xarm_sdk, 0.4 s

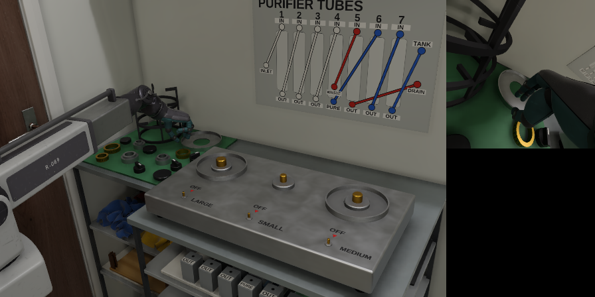R 812 70 54, 12 -5 -99, 92 -38 13, 22, tips 15 29 121, 24 66 123, 6 67 123, -9 31 79, -18 32 70. Base. Camera -281 -905 706, 73 53 -44, 56 -82 -7
arm.set_servo_cartesian([811.5, 69.6, 53.8, 172.3, 0.0, 67.6])
arm.set_gripper_position(200)
arm.move_thumb(14.7, 29.3, 121.5)
arm.move_index(23.9, 65.9, 122.9)
arm.move_middle(6.1, 66.5, 123.3)
arm.move_ring(-8.6, 31.2, 78.6)
arm.move_little(-18.1, 32.3, 70.3)
base.move(0.0, 0.0, 0.0)

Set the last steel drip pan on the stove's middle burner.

arm.set_servo_cartesian([812.6, 70.4, 26.2, 172.3, 0.0, 67.6])
arm.set_gripper_position(88)
arm.move_thumb(14.8, 35.3, 122.0)
arm.move_index(23.9, 58.9, 121.9)
arm.move_middle(6.1, 57.3, 123.0)
arm.move_ring(-8.6, 31.2, 77.5)
arm.move_little(-17.9, 32.4, 70.8)
base.move(-0.1, -0.1, 0.0)
